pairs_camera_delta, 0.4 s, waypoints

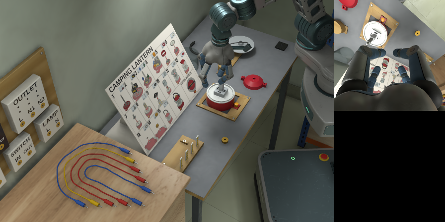R 174 -124 1722, -2 68 73, -71 51 -49, 58, tips 0 -26 158, 26 0 157, 0 51 158, -51 0 157. Base. Camera 1370, -3 -68 -73

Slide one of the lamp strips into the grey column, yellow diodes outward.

position x=-65 y=+144 z=-38 rotation rx=+1.9 ry=+13.3 rz=+23.5 grip=+1 thumb thumb_x=+0 thumb_y=+0 thumb_z=+0 index index_x=+1 index_y=+0 index_z=-1 middle middle_x=+0 middle_y=+0 middle_z=+0 ring ring_x=+0 ring_y=+0 ring_z=+0 | base forward=+0 left=+0 turn_left=+0.0
